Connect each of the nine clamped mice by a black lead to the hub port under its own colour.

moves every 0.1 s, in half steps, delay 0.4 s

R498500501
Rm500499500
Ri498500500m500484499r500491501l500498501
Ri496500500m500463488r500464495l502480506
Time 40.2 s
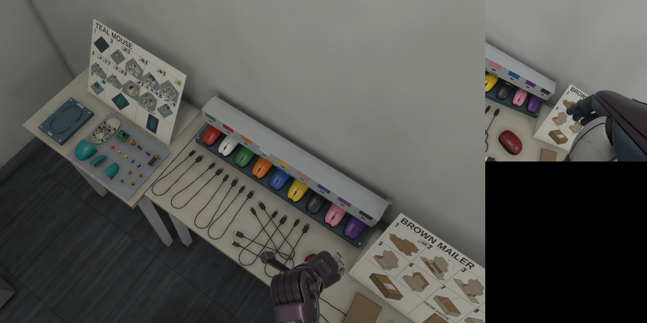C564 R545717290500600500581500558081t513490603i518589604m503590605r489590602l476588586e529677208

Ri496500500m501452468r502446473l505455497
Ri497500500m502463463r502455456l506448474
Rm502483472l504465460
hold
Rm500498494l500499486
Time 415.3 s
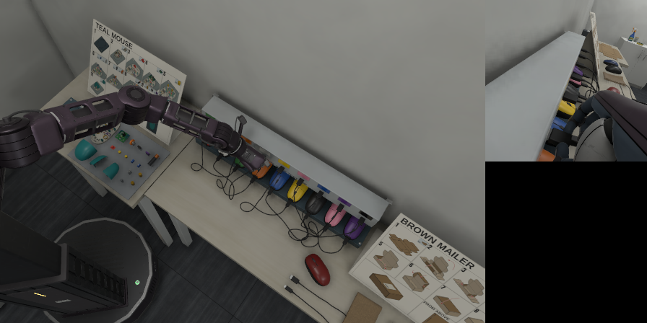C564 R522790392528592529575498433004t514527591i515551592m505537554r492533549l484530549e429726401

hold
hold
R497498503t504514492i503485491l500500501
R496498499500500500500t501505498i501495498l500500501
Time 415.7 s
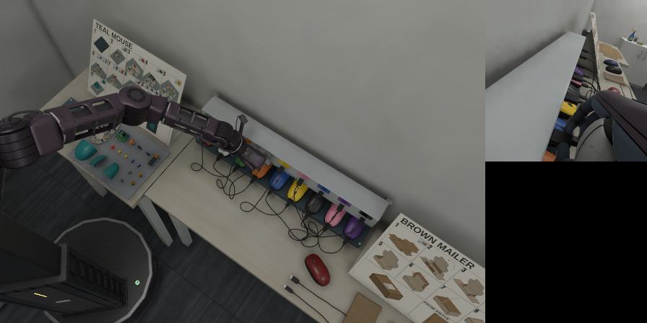C564 R523790392528592529574498433004t513527591i515551592m505537554r492533549l484530549e430726401

Rt500499500i500501500l501500500
R496498499t499497500i499503500l500500499
R492496494t500494500i499505500
R486492486t501492500i499508499m500500504r500500503l500501500
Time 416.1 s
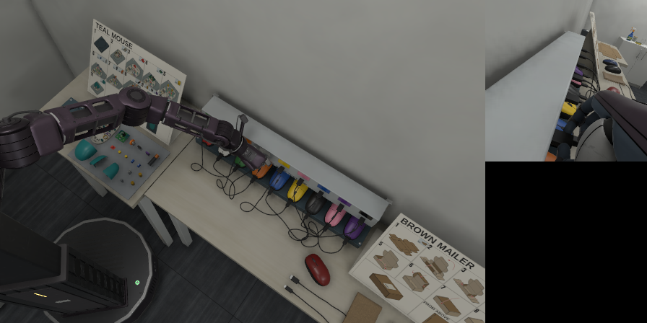C564 R523790392528592528574498433004t512527590i515551592m505537554r492533549l484530549e430726401

R485480480t501496500m500500505l500502501
R481470477500498500500i500503499m500500505r500499503
R472468468499488503500t501501500m500500505r499500502l499502501
R461474454495474504500
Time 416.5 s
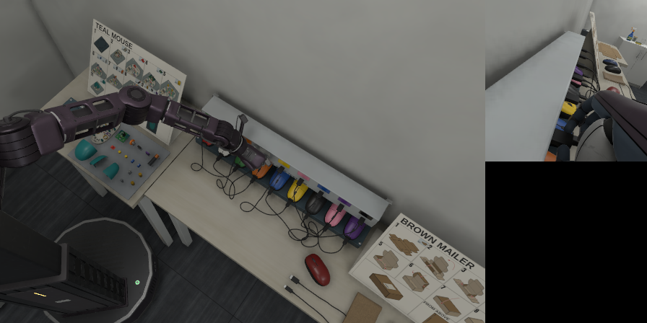C564 R523789392528592528574498433008t512524590i515554593m505537554r492534549l483530548e429726401

R448496442492456503500t501500500r500500502
R438518433490442501500r500500502
R432534426489432500500m500500501
R431538425489428500500
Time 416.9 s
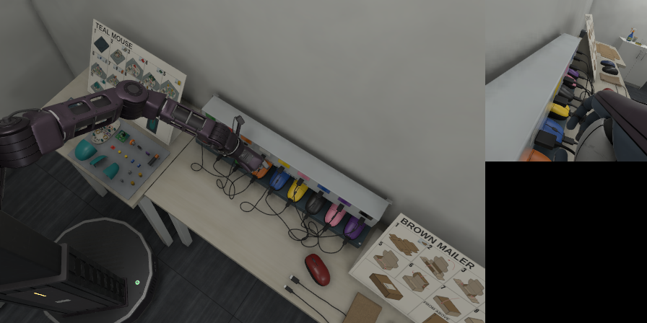C564 R519785388527592529575499434015t513520590i514559592m505536560r492533552l483532549e427724405

R431542425489428500500r500501501
R432542426489430500500
R432542426489430500500e469582375
R432540428489430500500e458580351
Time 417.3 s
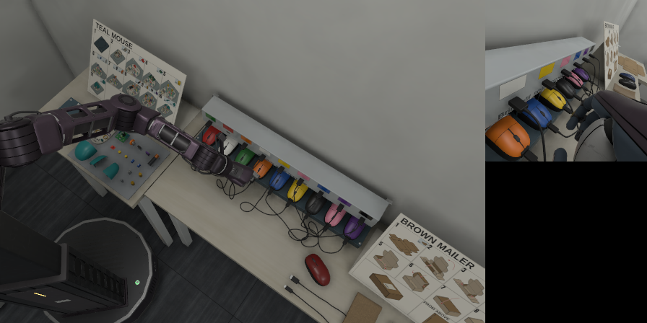C564 R508787376516594530593497462015t514520590i514559591m505536562r492533554l482532550e420738400

R432542426489430500500e444572316
R430542427489430500500e441546302
R431542431490434501500e450518316
R438538437492442501500e467498353
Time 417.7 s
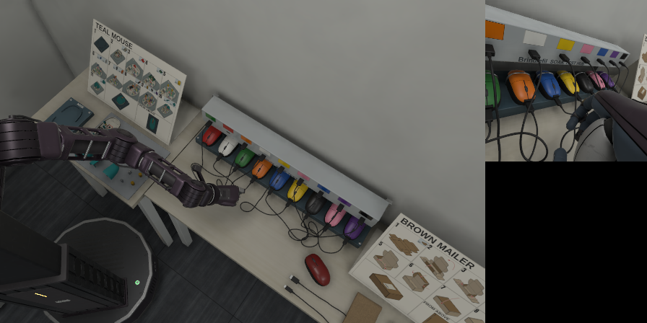C564 R496795362503596527600495508015t514520590i514559591m505536563r492534555l482532550e415755381

R454528455494456500500e480488395
R469520471496470499500e487486428
R483510487498484501500e495490461
hold
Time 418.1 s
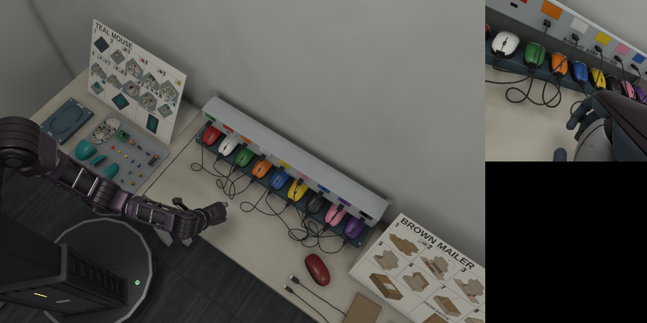C564 R483803348492598518586497552015t514520590i514559591m505536563r492534555l482532550e404765346

hold
hold
hold
hold
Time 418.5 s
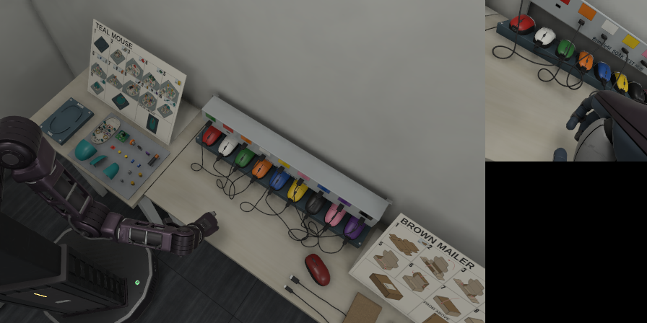C564 R476807341488599512572500570015t514520590i514559591m505536563r492534555l482532550e401763331

R499498503
R499498504
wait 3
B499499500
B496496500
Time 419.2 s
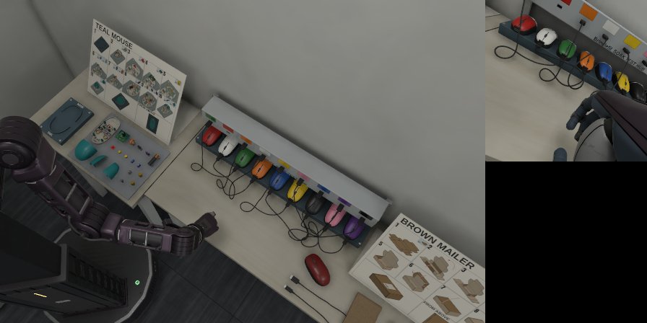C564 R476807341488598513571500570015t514520590i514559591m505536563r492534555l482532550e401763330

B491489500
B483481500
B476472499
B469465499
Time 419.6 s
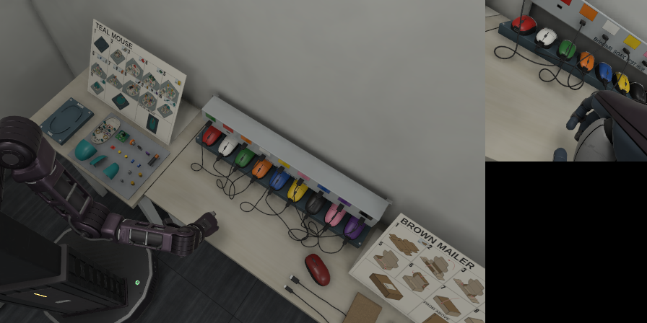C564 R476807341488599513571500570015t514520590i514559591m505536563r492534555l482532550e401763331

B464459499
B459455499
B455451499
B453448499
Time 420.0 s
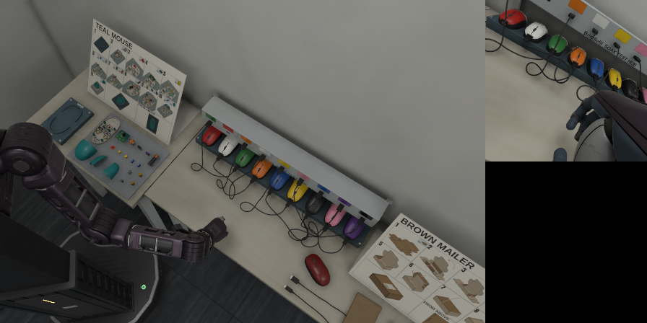C564 R485807335488599512572500570015t514520590i514559591m505536563r492534555l482532550e409763326

B453447499
B453446498
B453447498
B456450499
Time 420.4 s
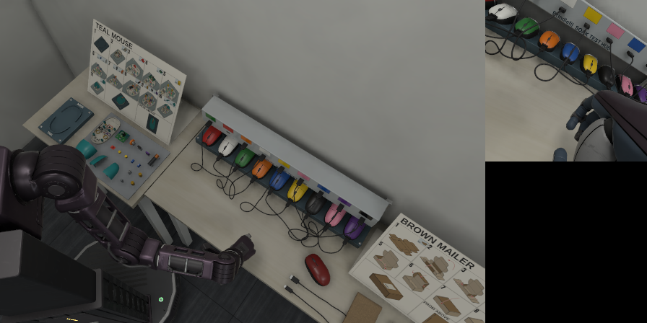C564 R507807321488599513572500570015t514520590i514559591m505536563r492534555l482532550e430763313

B460455499
B463459499
B469466499
B476473500
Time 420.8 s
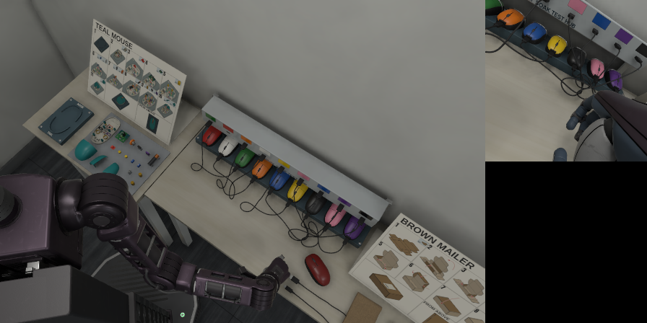C564 R533808305488598513572500569015t514520590i514559591m505536563r492534555l482532550e455763297

B483481500
B490489500
hold
hold
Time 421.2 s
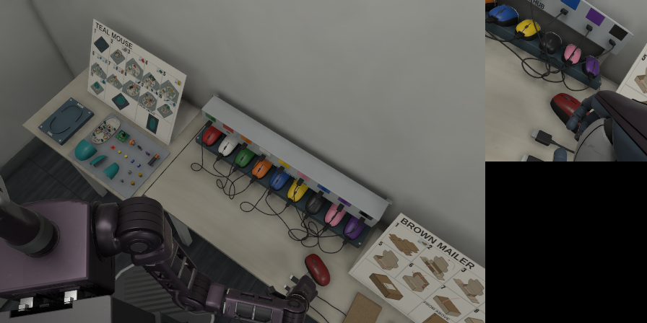C564 R551808293488598513572500569015t514520590i514559591m505536563r492534555l482532550e474763285

hold
hold
hold
hold
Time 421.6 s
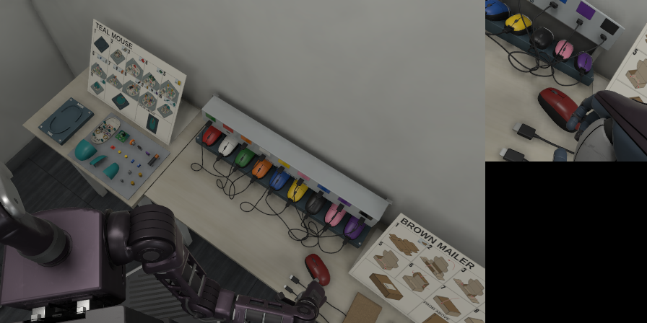C564 R555808291488598513572500569015t514520590i514559591m505536563r492534555l482532550e480763281

hold
hold
hold
hold
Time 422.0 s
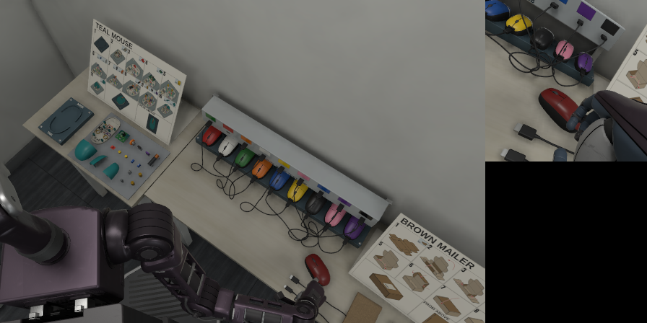C564 R555808291488598513572500569015t514520590i514559591m505536563r492534555l482532550e480763281

R489512493t500503500i500497500e493498486
R480524486500498500500t500505500i500495500e486496473
R476538487e483494470
R479542495i501495500e488494477
R484540503
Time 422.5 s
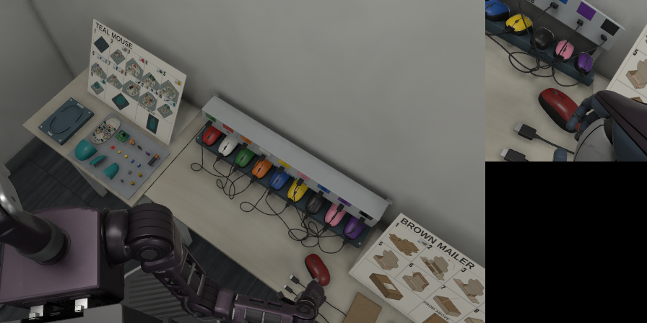C564 R555807291488598513572500569015t514520590i514559591m505536563r492534555l482532550e480763281

R489530506t500501500i500498500
R494516506t500500499i500498499
Rt501507496i501491495m500500498r500500498l500501499
R498500501t501501499i501497499m500500499r499500500l500501500
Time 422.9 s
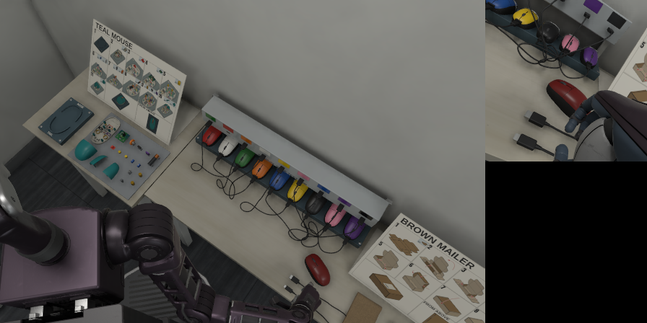C564 R552814289488598513572500570008t514525590i515554592m505536563r492534555l482532550e477762276

Rt501507497i501493497m500500498r500500498l500500499
Rt500498502i499505503m500500501r500500501l500500501
R497504503
R493514509498502501500
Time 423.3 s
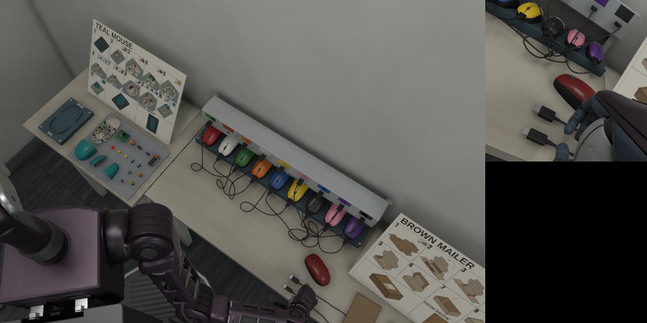C564 R550818289488598513572500570004t514527589i515550590m505536562r492534555l482533550e477762277

R489524510498504501500
R489528510i500501500
R492524507500498500500
R498514505500492500500
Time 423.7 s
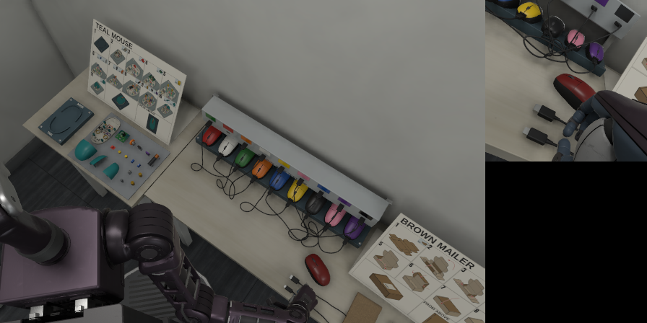C564 R550818289488598513572500570001t515529589i515549591m506536562r492534555l482533550e477762277

R499506503500486500500
R498502501500480500500
R496502501500478500500
R497500503500482500500
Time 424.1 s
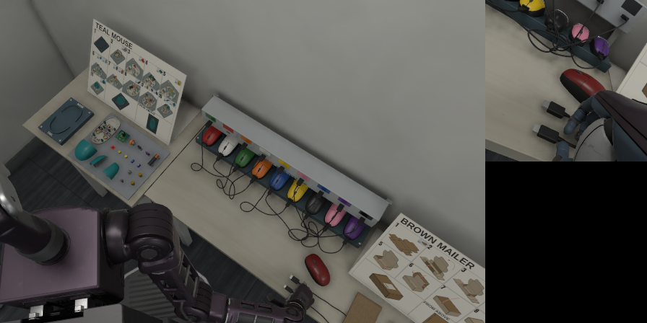C564 R549823291488598512573500569004t515527590i515552592m506536562r492534555l482533550e476763278

R497500503500488500500
Rt500499501
hold
hold
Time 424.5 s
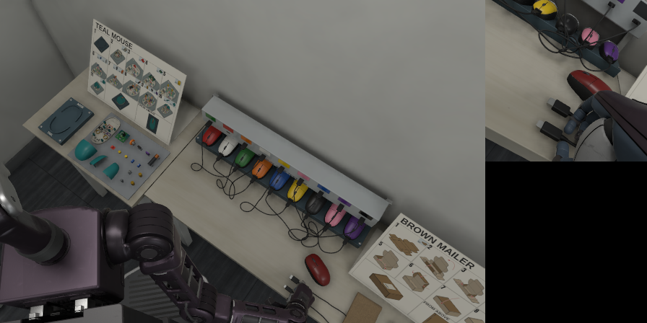C564 R549824291486598511564500577004t515527590i515552591m506536562r492534555l482533550e480761277

Rt500504501i500496501
hold
Rt500504500i500495500
Rt500503500i501495500
Rt500503500i501495500
